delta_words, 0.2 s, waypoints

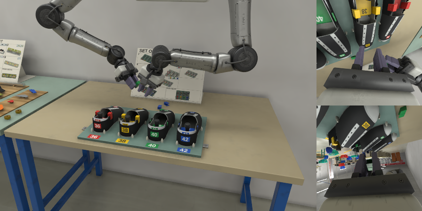R -106 372 1111, 55 70 -45, 64 0 77, 17. L -52 362 1006, -38 90 21, -79 -43 43, 27. Base. Camera 538, 1 39 92, 100 -2 0

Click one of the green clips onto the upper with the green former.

R right 1 down 1 near 1 tipaway 0 close 17 L up 50 away 50 tipaway 11 cw 10 tipleft 15 B500499500
